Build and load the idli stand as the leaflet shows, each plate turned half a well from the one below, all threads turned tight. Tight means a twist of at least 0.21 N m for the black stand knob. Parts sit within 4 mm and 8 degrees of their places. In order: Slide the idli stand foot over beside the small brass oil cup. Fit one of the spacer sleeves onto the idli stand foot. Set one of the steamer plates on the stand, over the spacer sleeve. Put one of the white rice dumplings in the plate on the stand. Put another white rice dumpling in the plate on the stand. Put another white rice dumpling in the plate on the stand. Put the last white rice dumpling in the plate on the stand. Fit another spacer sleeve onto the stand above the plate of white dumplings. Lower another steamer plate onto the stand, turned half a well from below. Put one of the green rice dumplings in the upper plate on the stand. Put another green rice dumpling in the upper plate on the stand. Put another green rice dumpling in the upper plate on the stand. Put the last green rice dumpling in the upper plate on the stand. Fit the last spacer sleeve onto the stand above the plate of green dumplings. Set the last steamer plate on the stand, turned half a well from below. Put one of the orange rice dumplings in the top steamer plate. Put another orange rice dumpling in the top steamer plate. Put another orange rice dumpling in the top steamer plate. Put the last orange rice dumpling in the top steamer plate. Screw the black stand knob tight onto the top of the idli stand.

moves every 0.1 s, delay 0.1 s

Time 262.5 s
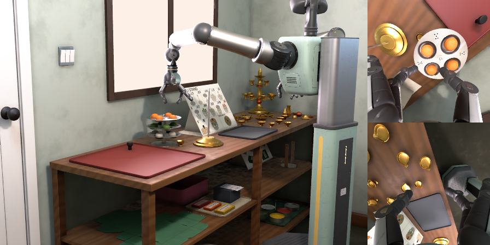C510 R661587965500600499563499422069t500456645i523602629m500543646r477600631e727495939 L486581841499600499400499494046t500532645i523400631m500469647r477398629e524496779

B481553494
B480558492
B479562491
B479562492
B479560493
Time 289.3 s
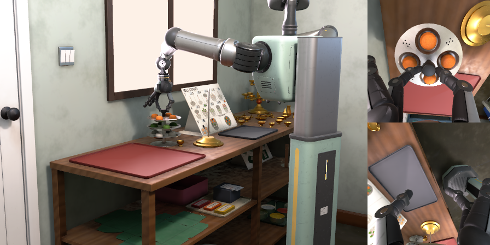C510 R632587905500600500558500419069t500456645i523602629m500543646r477600631e695495874 L477591843500600500587500450026t500522645i523398630m500479647r477398630e494501773

L501504499500502500500t500478491i500506505m500532484r500506505
L501504498500514500500i500506505r500506505
L500504498500527500500i500507505r500507505
L500504498500540500500t500479492i500507504r500507504
L501504498500549500500i500506504r500506504e505493504
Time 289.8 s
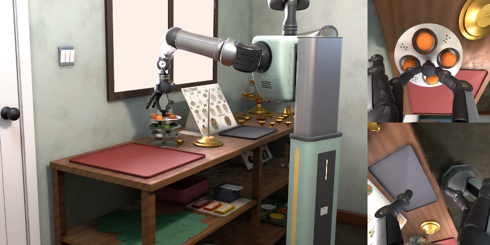C510 R632587905500600500558500419069t500456645i523602629m500543646r477600631e695495875 L477591843500600500575500434024t500521644i523408638m500480646r477408637e495501773

L501504498500553500500i500507504r500506504e506490504
L501504498500555500500i500507504r500507504
L501504498501555500500i500504502r500503502e502498502
L501504498501554500500i500503501e500502500
L501503497500555500500i500503501r500501500e501503503
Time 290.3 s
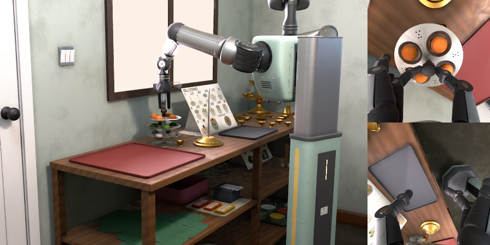C510 R632587905500600500558500419069t500456645i523602629m500543646r477600631e695495875 L477592843500600500480500402024t500521644i523418643m500480646r477416643e496496774

L500503497500555500500i500503501r500500499
L500504497500555500500i500503501e500504502
L501503497501556500500r500503501e499505502
L500503497500554500500r500505502e500505502
L500504497500554500500e501504503
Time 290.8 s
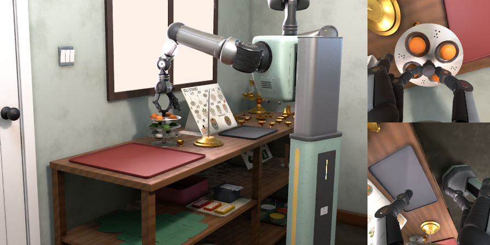C510 R632587905500600500558500419069t500456645i523602629m500543646r477600631e695495875 L477592843500600500410500456024t500521644i523422645m500480646r477417643e496496773

L500503497500554500500e501503503
L500503497500554500500e501503503
L500503497500554500500
L500503497500554500500e501503503
L499503498501554500500e498508501
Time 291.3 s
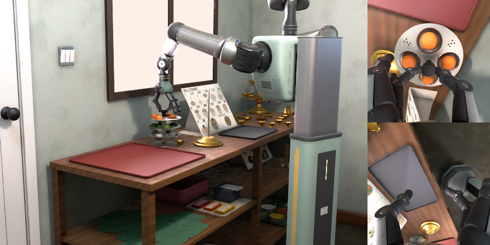C510 R632587905500600500558500419069t500456645i523602629m500543646r477600631e695495874 L477592843500600500415500552024t500521644i523422645m500480646r477422645e497495774

L499503498501555500500
L499503498500555500500e502503504
L499503498500554501500e501505504
L499503498500554500500e501504503
L499503498500555500500e501503503
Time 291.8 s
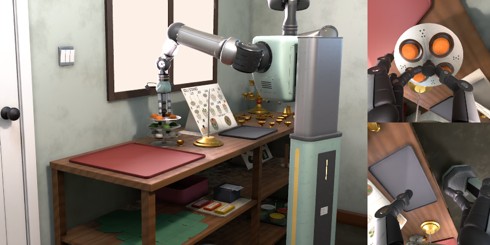C510 R632587905500600500558500419069t500456645i523602629m500543646r477600631e695495874 L477592843500600500498500600024t500521644i523422645m500480646r477422645e497496774

L499503498501555500500e500504503
L500503498501555500500
L500503498501553500500
L500503498500549500500
L500503498500540500500
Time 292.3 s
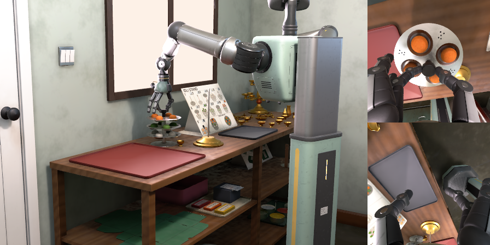C510 R632587905500600500558500419069t500456645i523602629m500543646r477600631e695495875 L477592843500600500583499556024t500521645i523422645m500480646r477422645e497494774

L500503498500531500500
L500503498500517500500
L500503498500506500500
hold
hold
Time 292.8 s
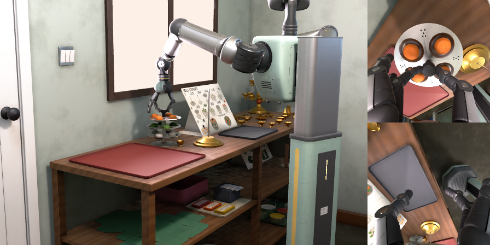C510 R632587905500600500558500419069t500456645i523602629m500543646r477600631e695495875 L477592843500600500599500514024t500521645i523422645m500480646r477422645e499491775

L500501498t500489496m500517494
L500499498t500499500m500501500
Lt500501500m500499500
L500499498
Lt500501500
L500499498500498500500m500500499
L500499499500487500500t500505500i500498499m500496500r500498499
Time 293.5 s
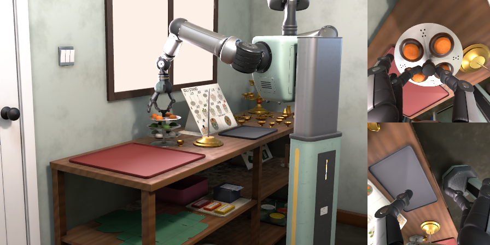C510 R632587905500600500558500419069t500456645i523602629m500543646r477600631e695495874 L477591843500600500599500515029t500524645i523422645m500478647r477422645e499491775

L500499499500473500500t500506500i500488494m500494500r500488494
L499500498500460500500i500483491m500495500r500483491
L499500498500451500500t500502500m500498500
L500500498500448500500i500487491r500488491
L500499498500447500500r500494495
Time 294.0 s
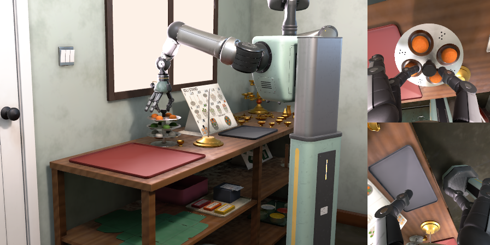C510 R631587905500600500558500419069t500456645i523602629m500543646r477600631e695495874 L477591843500600500570500572039t500529645i523406636m500473647r477405636e497495774

L500499498500446499500i500494495
L501500498500447499500i500496496r500496497
L500500498499446500500e500508503
L500500498499446500500r500496496e502502504
L501499499500446500500r500497497e502500504
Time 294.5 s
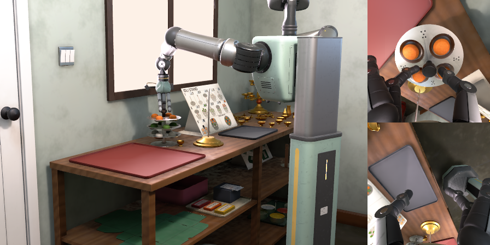C510 R631587905500600500558500419069t500456645i523602629m500543646r477600631e695495874 L476592843500600500477500597039t500529645i523398630m500473647r477400632e495500773

L501499498500446500500e501501502
L501499498500446499500e501503503
L501499498500446499500e502501505
L500499498499446499500
L501499499499446500500e502502504
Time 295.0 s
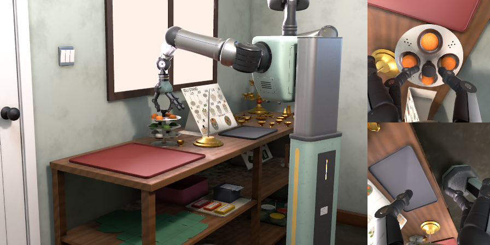C510 R631587905500600500558500419069t500456645i523602629m500543646r477600631e695495874 L477591842500600500406500533039t500529645i523398629m500473647r477398629e494500772

L501500498499445500500e502502504
L501499499500446500500e502500503
L501500499500446500500e502499502
L501499499500447500500e502501504
L500499498500447499500e502501505
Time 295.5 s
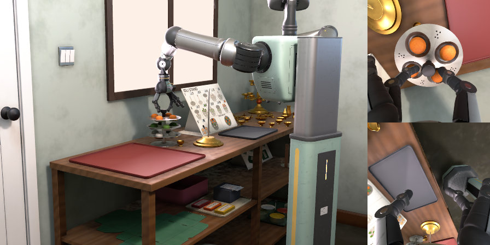C510 R632587905500600500558500419069t500456645i523602629m500543646r477600631e695495874 L477592843500600500422500437039t500529645i523398629m500473647r477398629e495500773

L500500498500447499500
L500499499500446500500e502502505
L500500499499446500500e503500504
L501499499500447500500e502500504
L501499499500446499500e502501504
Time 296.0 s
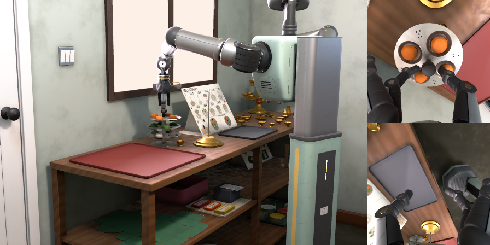C510 R631587905500600500558500419069t500456645i523602629m500543646r477600631e695495874 L477592843500600500511500401039t500529645i523398629m500473647r477398629e495500773

L500499499500448499500e502502504
L500499498500453500500
L500500498500460500500
L500500499500470500500
L500500499500484500500
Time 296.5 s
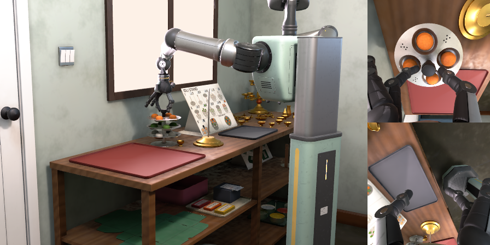C510 R632587905500600500558500419069t500456645i523602629m500543646r477600631e695495874 L477592843500600500582500443039t500529645i523398629m500473647r477398629e494502773

L500499499500495500500
L501499498
hold
hold
hold
L500499498t500496500m500503500e503496503
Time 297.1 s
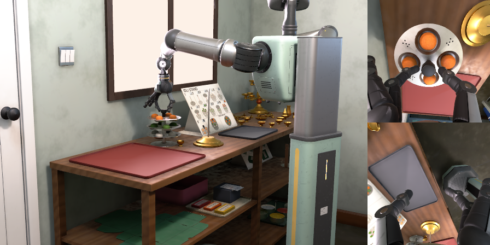C510 R632587905500600500558500419069t500456645i523602629m500543646r477600631e695495874 L477591843500600500587500451039t500529645i523398629m500473647r477398629e494503773

L501498498t500495500m500505500e503494502
L501498499t500495500m500505500e503496503
L501500498t500495500m500505500e503498504
Lt500495500m500505500e503499505
Lt500495500m500499500
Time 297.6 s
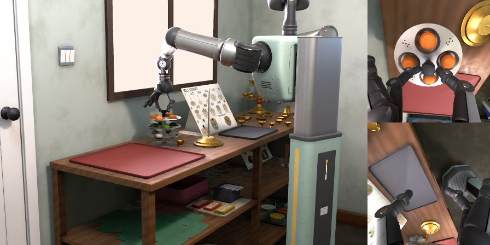C510 R632587905500600500558500419069t500456645i523602629m500543646r477600631e695495874 L477591843500600500587500451029t500523645i523398629m500477647r477398629e495500773

Lt500499499m500502499
Lt500492497i500503503m500514495r500502502
L500503499t500485494i500505504m500527490r500506505
L500505499500502500500t500480491i500506505m500533485
L501504498500513500500t500480492i500506505m500531486r500506505
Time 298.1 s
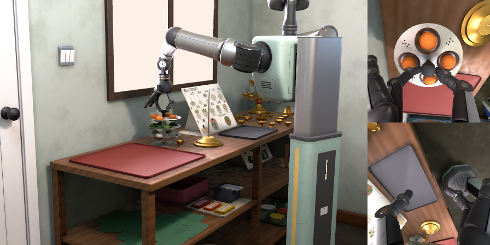C510 R632587905500600500558500419069t500456645i523602629m500543646r477600631e695495874 L477592843500600500587500450025t500521644i523401632m500479646r477401632e495500773

L501504498500527500500i500506505r500506505
L501503498500541500500i500507505r500507505
L501503498500550500500i500507504r500507505
L501503498500554500500i500507504r500506504
L501503498500555500500i500507504r500506504
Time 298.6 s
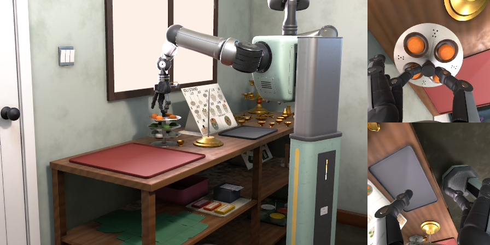C510 R632587905500600500558500419069t500456645i523602629m500543646r477600631e695495875 L477592843500600500539500408024t500521644i523411639m500479646r477410639e496498773

L501503498500555500500i500507504e503499504
L501503498500555500500i500507504
L501503498500555500500i500507503e501503502
L502503498500554500500e499507502
L501503497500555500500
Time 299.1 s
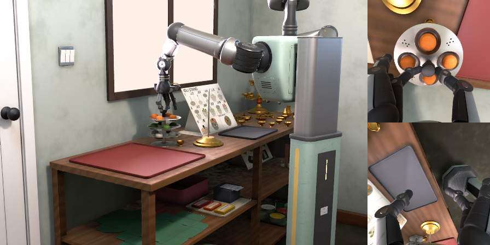C510 R632587905500600500558500419069t500456645i523602629m500543646r477600631e695495874 L477592843500600500443500418024t500521644i523421644m500479646r477415643e497496774

L501503497500555500500e501502503
L502503497500554500500
L501503497500554500500e501503503
L501503497500555500500e500505503
L501503497500555500500e500505503
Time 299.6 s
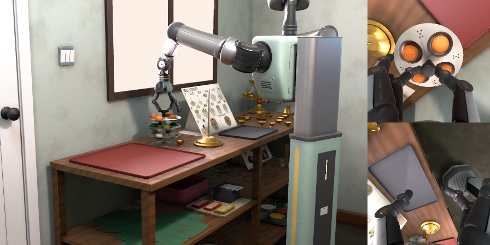C510 R632587905500600500558500419069t500456645i523602629m500543646r477600631e695495874 L477592843500600500400500504024t500521644i523423645m500479646r477415643e496495773

L501503497500555500500e501504504
L501503497500554500500e501504503
L501503497500555500500e501504503
L501503497500554500500e501504503
L500503497500554500500e501504503
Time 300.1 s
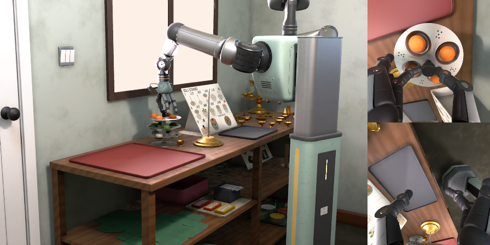C510 R632587905500600500558500419069t500456645i523602629m500543646r477600631e695495874 L477592843500600500450500587024t500521644i523423645m500480646r477415643e496496774

L500503497500555500500
L500503497500555501500e501503503
L500503497501555501500e499506502
L500503497501555500500e500503502
L500503498500554500500e501504504
